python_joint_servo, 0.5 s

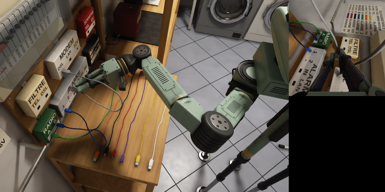R joints -68 108 82 116 -31 -90 -10, 828 212 286, 74 64 -20, 5 24 97, 12. Torso joints 599. Base. Camera 540 638 873, 9 -60 -79, -97 -22 6
arm.servo_j([-1.190, 1.884, 1.440, 2.025, -0.541, -1.564, -0.170])
arm.gripper.move(0.012)
torso.move(0.599)
base.move(0.000, 0.000, 0.000)

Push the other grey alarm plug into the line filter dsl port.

arm.servo_j([-1.066, 1.896, 1.604, 1.838, -0.322, -1.709, -0.117])
arm.gripper.move(0.000)
